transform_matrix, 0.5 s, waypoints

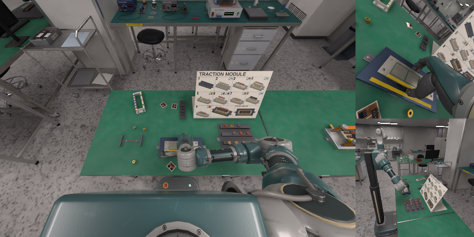R 318 -22 30, 2 1 -100, 100 -2 2, 56, tips 15 10 124, 24 81 125, 7 82 126, -10 43 56, -22 42 51. Base. Head 0 60. Camera 119 -3 690, 50 0 -87, 0 -100 0
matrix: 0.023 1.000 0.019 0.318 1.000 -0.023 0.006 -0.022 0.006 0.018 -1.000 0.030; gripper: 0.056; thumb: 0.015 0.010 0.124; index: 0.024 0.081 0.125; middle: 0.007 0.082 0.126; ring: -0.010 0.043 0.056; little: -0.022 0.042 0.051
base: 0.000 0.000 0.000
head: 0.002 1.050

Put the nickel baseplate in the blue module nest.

matrix: 0.025 0.999 0.020 0.318 1.000 -0.025 0.005 -0.022 0.005 0.020 -1.000 0.030; gripper: 0.073; thumb: 0.015 0.003 0.124; index: 0.024 0.090 0.125; middle: 0.007 0.090 0.126; ring: -0.010 0.041 0.062; little: -0.021 0.040 0.056
